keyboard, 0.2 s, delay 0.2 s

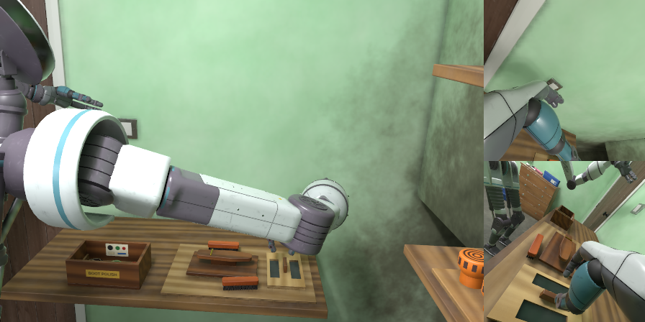R 166 714 1310, -7 100 3, -99 -7 16, 24, tips 21 27 153, 22 89 154, 8 54 92. L -529 253 1499, 98 20 -2, 5 -34 -94, 119, tips 21 14 152, 30 -130 154, 6 -130 154. Camera 811, 1 29 96, 100 -3 0

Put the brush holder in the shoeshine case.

R> d1 f3 x1
